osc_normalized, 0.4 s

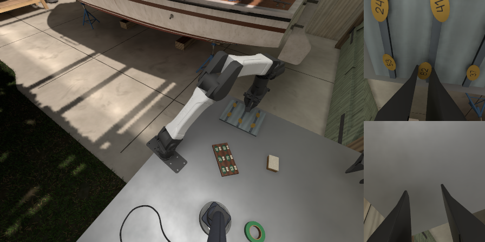R 414 -273 99, 10 13 -99, 3 99 13, 44. L 497 155 43, 19 -5 -98, -4 100 -6, 17. Camera -106 50 636, 43 40 -81, 68 -73 0

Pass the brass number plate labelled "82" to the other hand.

[0.181, 0.485, -0.033, 0.530, -0.471, 0.050, -0.18, -0.059, -0.413, 0.151, -0.594, 0.002, 0.273, 0.60]
